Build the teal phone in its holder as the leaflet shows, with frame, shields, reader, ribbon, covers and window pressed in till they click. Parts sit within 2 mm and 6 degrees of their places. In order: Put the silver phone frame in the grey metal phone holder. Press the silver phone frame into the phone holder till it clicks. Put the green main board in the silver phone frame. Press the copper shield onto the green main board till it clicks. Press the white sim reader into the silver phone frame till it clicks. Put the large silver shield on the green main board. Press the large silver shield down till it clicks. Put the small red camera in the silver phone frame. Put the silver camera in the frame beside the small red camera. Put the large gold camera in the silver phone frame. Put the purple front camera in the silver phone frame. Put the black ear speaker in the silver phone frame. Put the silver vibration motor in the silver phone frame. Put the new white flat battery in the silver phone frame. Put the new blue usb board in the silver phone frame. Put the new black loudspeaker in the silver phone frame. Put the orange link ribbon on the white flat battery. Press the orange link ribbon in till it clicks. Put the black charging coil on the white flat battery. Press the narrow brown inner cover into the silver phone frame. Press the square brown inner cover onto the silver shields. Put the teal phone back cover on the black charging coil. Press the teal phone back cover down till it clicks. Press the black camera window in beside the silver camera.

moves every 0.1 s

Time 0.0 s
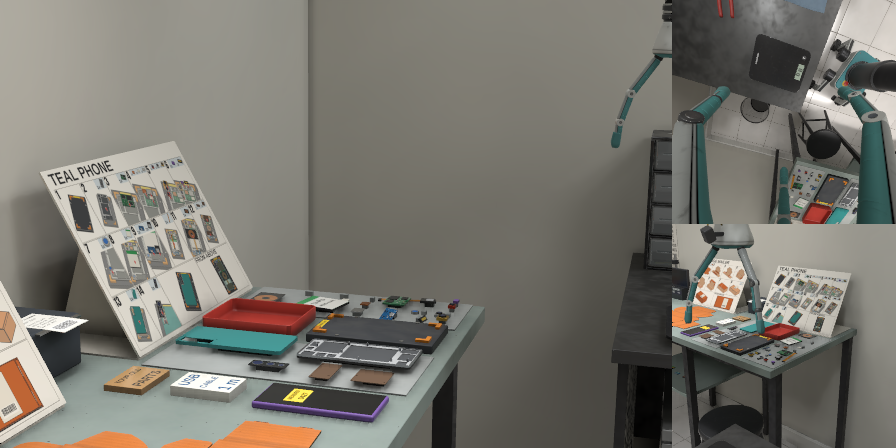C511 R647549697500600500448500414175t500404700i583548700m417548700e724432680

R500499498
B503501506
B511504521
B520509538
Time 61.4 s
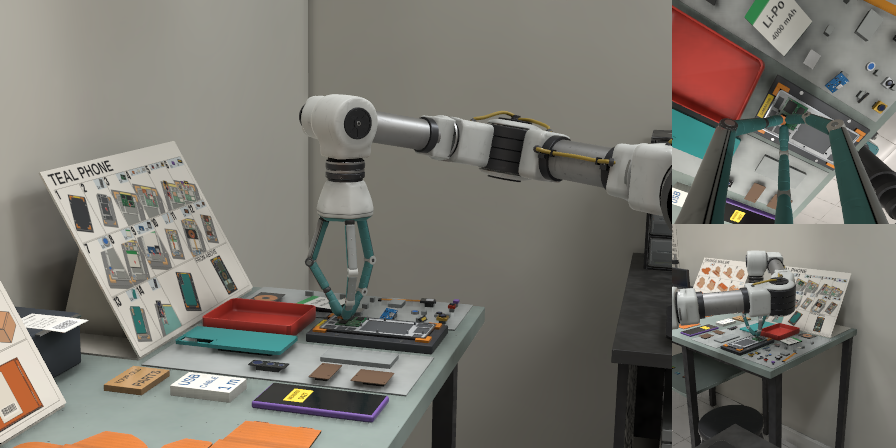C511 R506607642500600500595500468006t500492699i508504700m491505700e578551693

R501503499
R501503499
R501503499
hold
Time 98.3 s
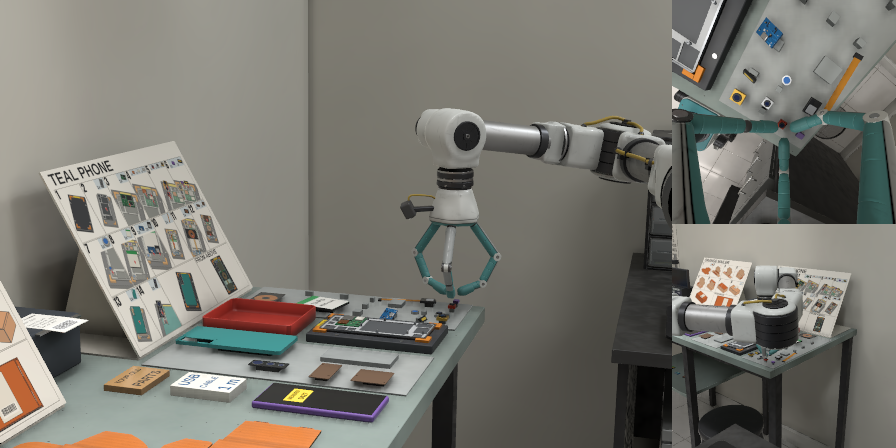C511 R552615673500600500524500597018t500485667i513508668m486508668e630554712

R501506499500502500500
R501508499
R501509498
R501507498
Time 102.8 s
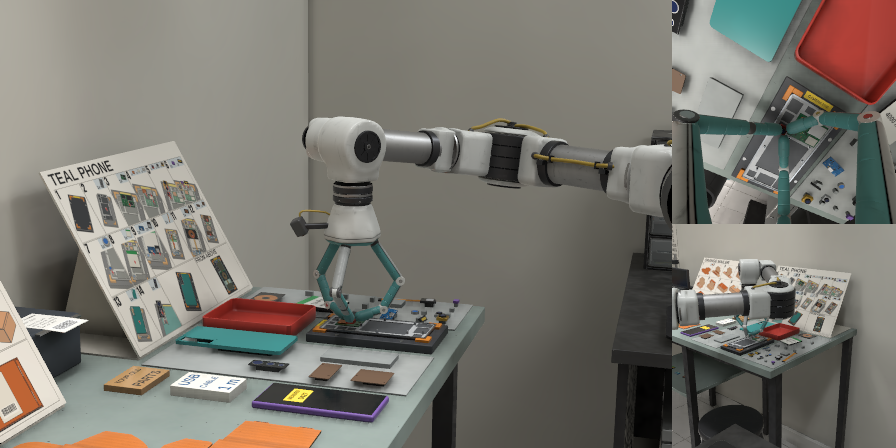C511 R509615636500600500532500595008t500490666i510505668m490505667e577554692

R501499499503501496500
R502500499505501491500
R502502498507500488500
R502503498507500488500e480491481
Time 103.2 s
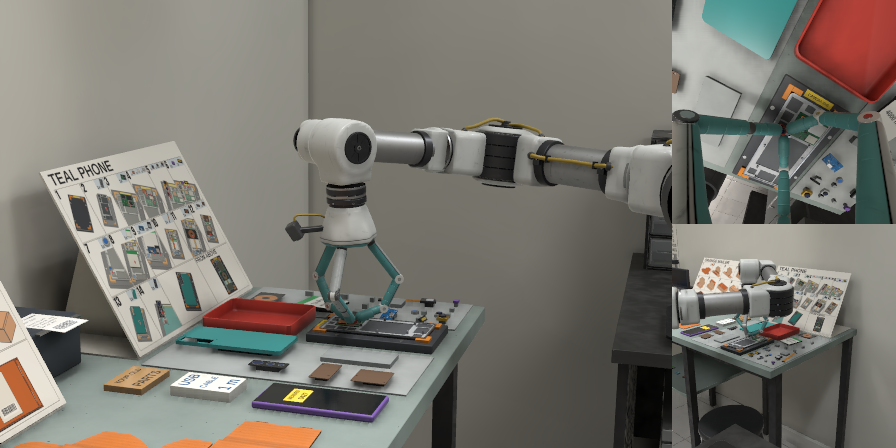C511 R510615636505600502532496595008t500490666i510505668m490505667e573553689

R501503498505500492500e486488486
R501502499
R501503499
hold
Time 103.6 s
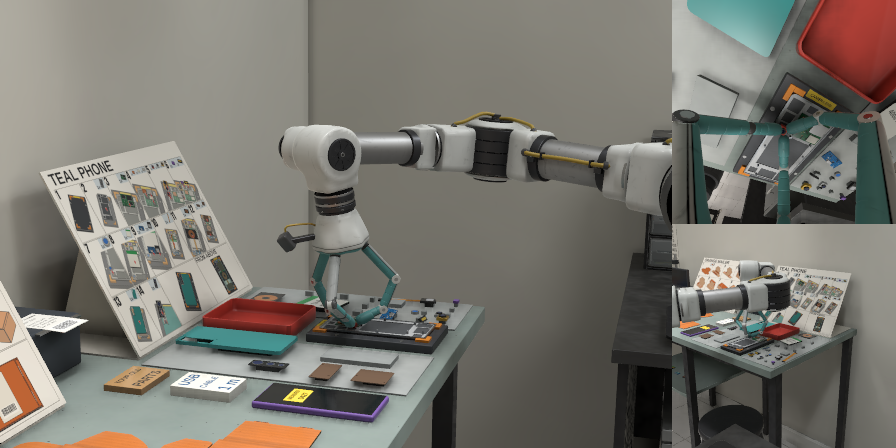C511 R510617636514599507532489594008t500490666i510505668m490505667e570550686

R499502498
R498500497
R497500496
R498499496
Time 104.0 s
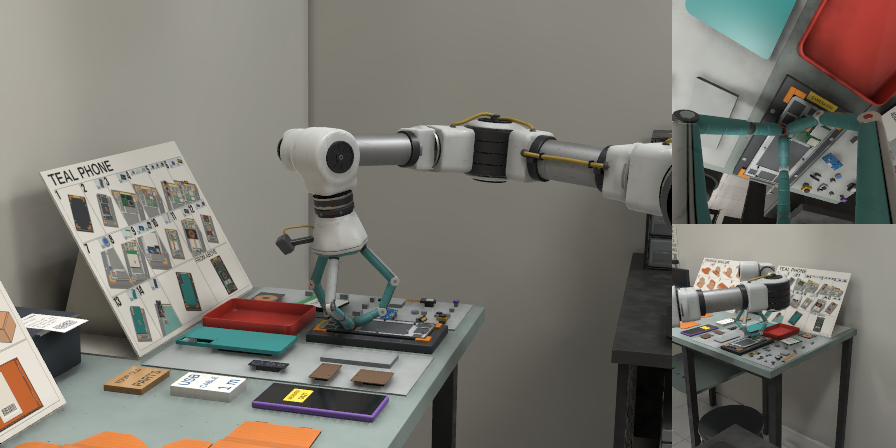C511 R510618636515599507532488594008t500491666i509505667m490506667e569550685

R498499497499500501500
R498500499498500503500
R499500499497500507500
R500501499495500510500
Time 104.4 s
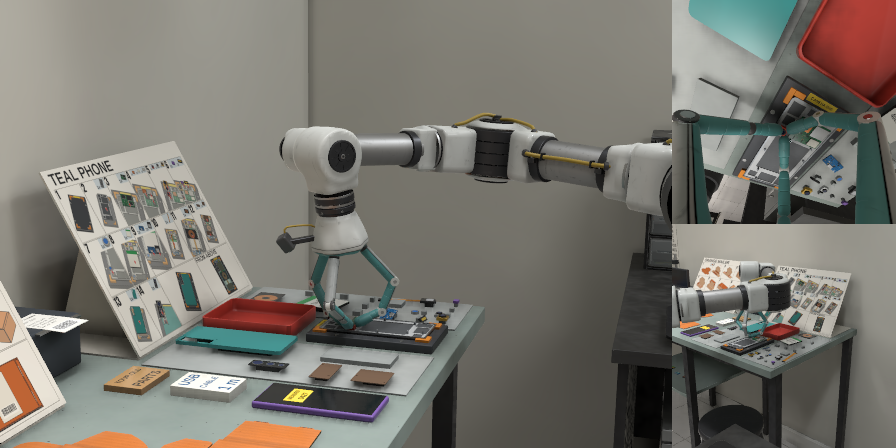C511 R509618636512599506532491594008t500491666i509505667m489506667e571550687

R501500499495500510500
R501500499495500509500
R501500498497500506500t500506498m511492493
R501499499t500504498i491495494m509494495
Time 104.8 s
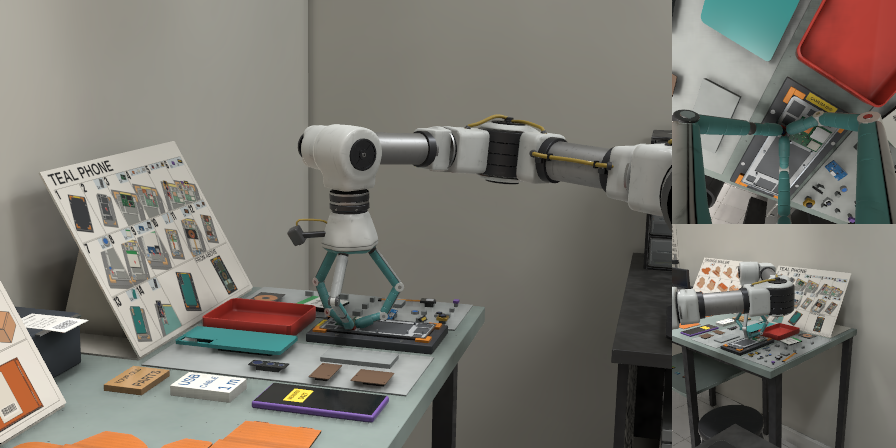C511 R509618636501600501532499595008t500491666i509505667m490506667e576552691

Rt500501499i497498498m503498498
Rt500499500i500501500m500501500
Ri501501500m499501500
Rt500498500i502501500m498501500
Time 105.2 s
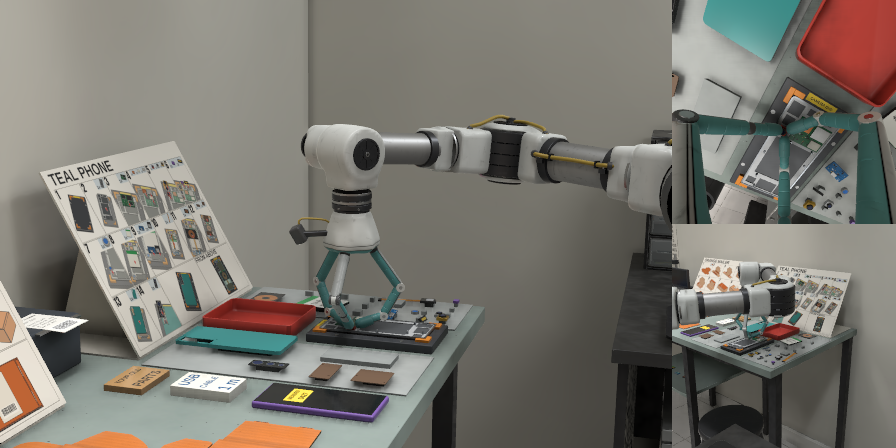C511 R509618635500600500532500595010t500490666i510506667m489507667e577552692

Rt500498500i502501500
Ri502501500m499500500
R501497499t500498501
R501495499e502496501
R501492499t500498501
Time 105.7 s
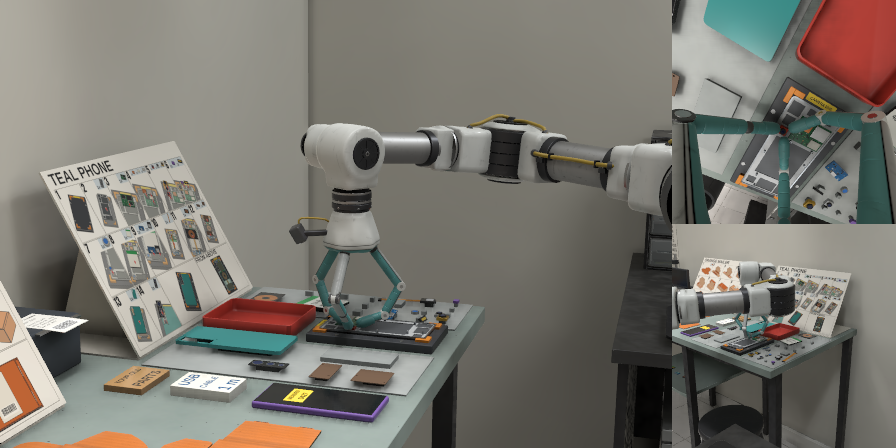C511 R509618635500600500532500595014t500487666i512507667m488507667e577551692

R502490499t500499501
R501490499
R501491499
hold
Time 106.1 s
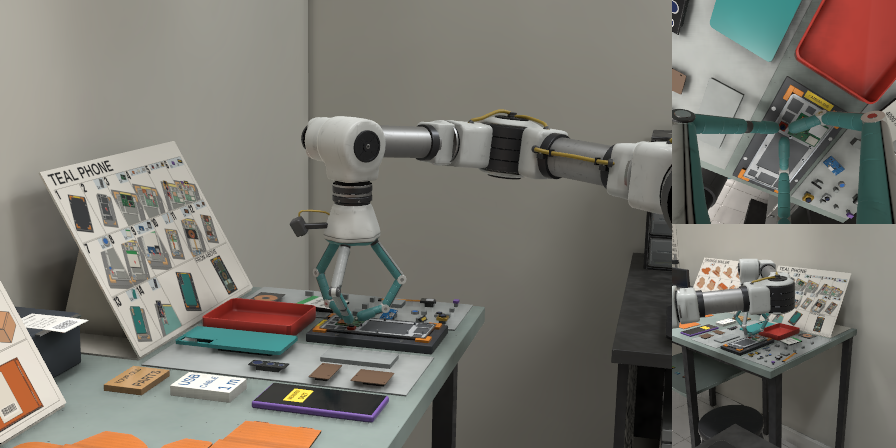C511 R509615636500600500532500595015t500486667i512507667m488507667e577549692

hold
hold
hold
R502499500500503500500t500497500i502501500m498501500
R504499502500508500500
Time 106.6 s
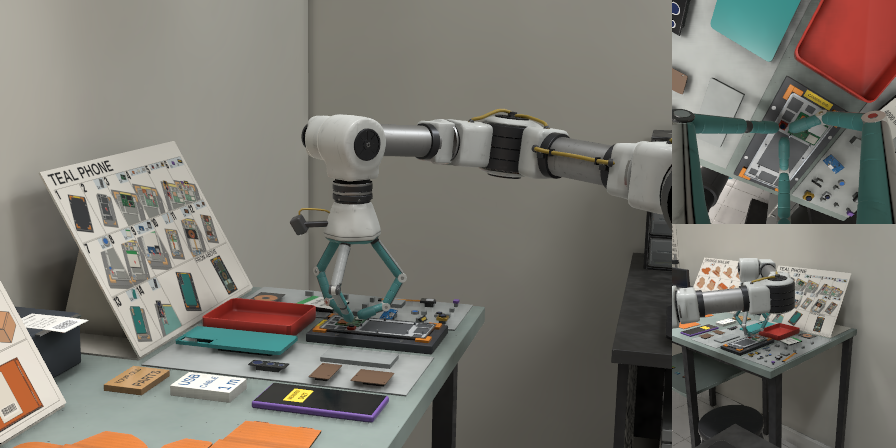C511 R509614636500600500534500594017t500485667i513507667m487508667e577549692

R507499504500515500500i502501500
R510498507500523500500
R513498509500531500500
R515498512500539500500
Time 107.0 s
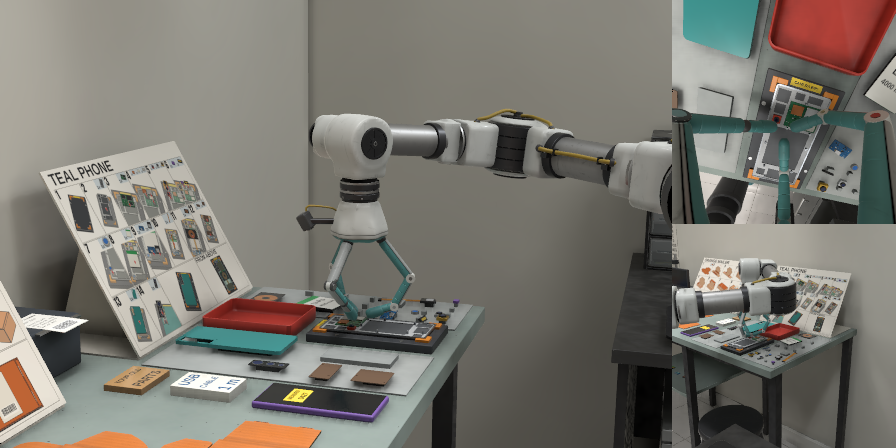C511 R512614638500600500557500582020t500483667i514508668m486508667e580549694

R518499514500546500500
R520499516500552500500
R522498518500557500500e524499516
R523498519500561500500e526498517
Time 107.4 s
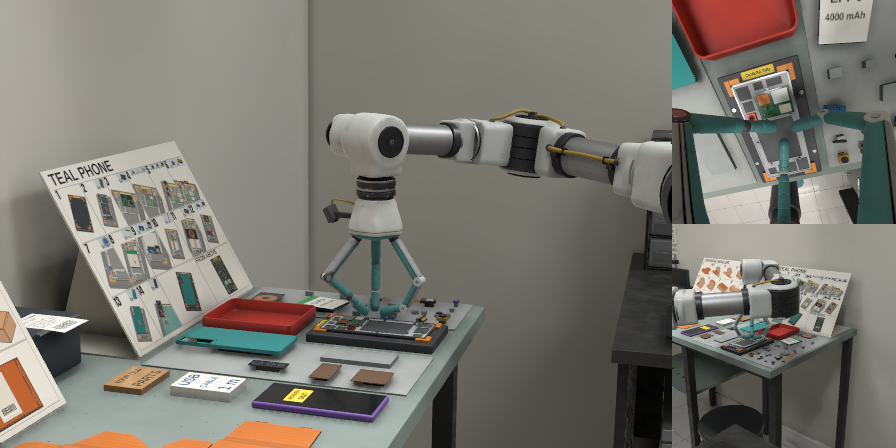C511 R519614643500600500593500537020t500483667i514508668m486508667e587550699

R525498520501565500500e528498517
R526498520500567500500e530500517
R526497521500569500500e529500515
R526497521500569500500e532501516
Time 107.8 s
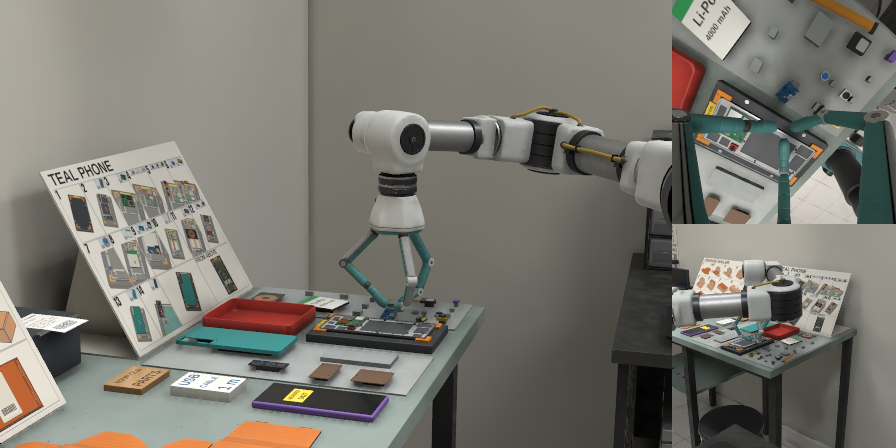C511 R527614650499600500593501463020t500483667i514508668m486508667e597549704

R526498521500568499500e532501515
R526498521500567499500e531501513
R525498520500565499500e531501512
R524499519500562499500
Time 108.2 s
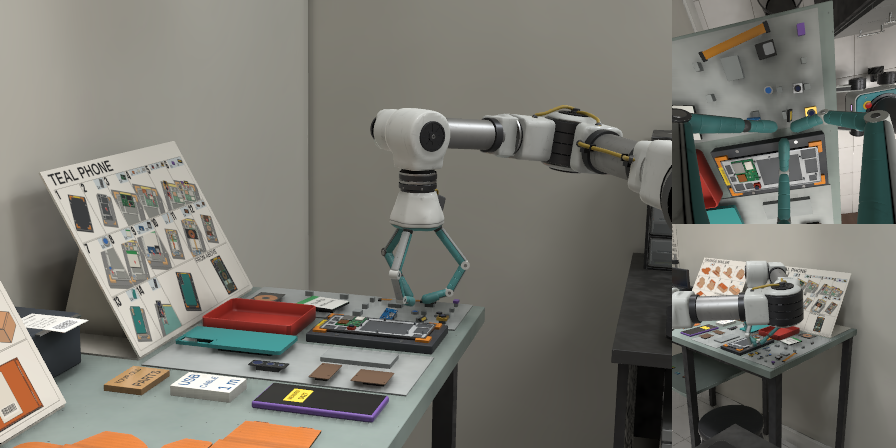C511 R536614657500600500543500410020t500483667i514508668m486508667e607549708

R522499518500557500500
R520499516500552500500
R517498514500546500500
R515498511500539499500
